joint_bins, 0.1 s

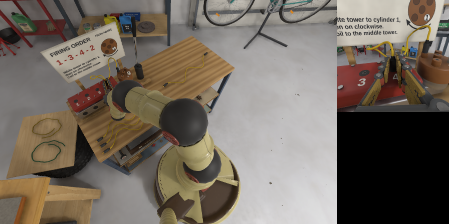R joints -14 25 76 55 -151 64 -13, 798 66 148, 97 -21 -9, -20 -98 4, 15. Torso joints 267. Base. Camera 25 152 960, 37 -30 -88, -62 -79 0

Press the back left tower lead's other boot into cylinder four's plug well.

128 129 128 128 128 128 128 0 128 128 128 128
